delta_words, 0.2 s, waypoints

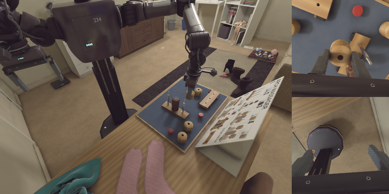R -403 265 398, 0 100 0, -90 0 -43, 110. L 207 517 570, 0 100 -1, -48 0 -88, 43. Base. Camera 662, -6 68 73, 100 9 0

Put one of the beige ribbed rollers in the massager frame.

R right 0 tipaway 0 L left 80 up 50 away 20 cw 11 close 10 B500500500
